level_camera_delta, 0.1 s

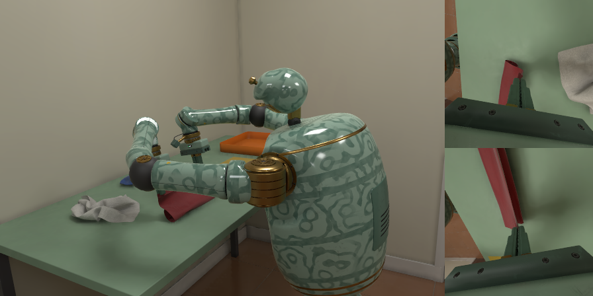R -107 453 1461, 18 98 -10, -84 20 51, 2. L -229 452 1255, 18 98 -11, -83 21 51, 2. Base. Camera 548, -1 24 97, 100 5 0

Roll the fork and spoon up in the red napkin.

R487516509499501497498 L487516507498500497498 B500500500
